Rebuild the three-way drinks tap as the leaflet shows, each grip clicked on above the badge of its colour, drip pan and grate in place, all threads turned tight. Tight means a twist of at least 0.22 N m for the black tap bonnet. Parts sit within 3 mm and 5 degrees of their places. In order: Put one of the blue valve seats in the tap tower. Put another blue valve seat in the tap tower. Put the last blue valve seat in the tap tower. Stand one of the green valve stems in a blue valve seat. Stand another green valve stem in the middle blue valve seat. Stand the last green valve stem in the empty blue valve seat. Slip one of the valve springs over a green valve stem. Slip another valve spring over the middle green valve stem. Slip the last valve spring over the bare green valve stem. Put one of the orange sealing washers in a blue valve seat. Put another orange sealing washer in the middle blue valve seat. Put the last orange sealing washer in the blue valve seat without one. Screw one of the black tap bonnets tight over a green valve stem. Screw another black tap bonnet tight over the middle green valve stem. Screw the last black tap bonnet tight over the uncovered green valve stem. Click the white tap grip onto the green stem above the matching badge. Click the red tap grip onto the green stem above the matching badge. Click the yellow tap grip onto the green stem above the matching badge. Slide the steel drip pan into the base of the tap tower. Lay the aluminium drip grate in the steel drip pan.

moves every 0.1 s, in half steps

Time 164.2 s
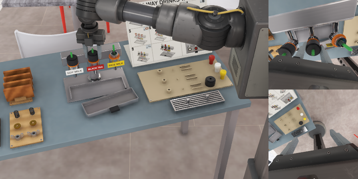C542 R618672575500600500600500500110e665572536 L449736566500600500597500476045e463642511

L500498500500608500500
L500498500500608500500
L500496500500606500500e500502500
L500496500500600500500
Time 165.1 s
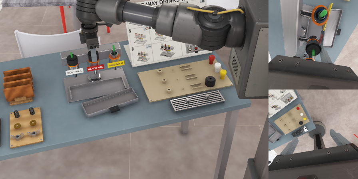C542 R618672575500600500600500500110e665572536 L449736566500600500523500403044e462642511

L500496500500500500509
hold
hold
hold
hold
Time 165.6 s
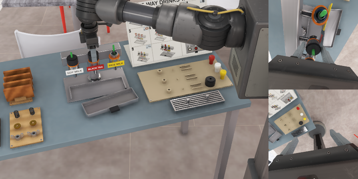C542 R618672575500600500600500500110e665572536 L449736566500600500523500403053e463642511

L500500500500476500500
L500500500500434500500
L500500498500402500500
L500500498500394500500
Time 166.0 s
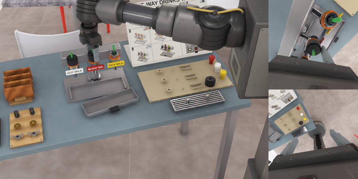C542 R618672575500600500600500500110e665572536 L449736566500600500561500421054e462643511

L500500500500392500500
L500500500500394500500
L500500500500394500500
L502498500500392500500e498500500
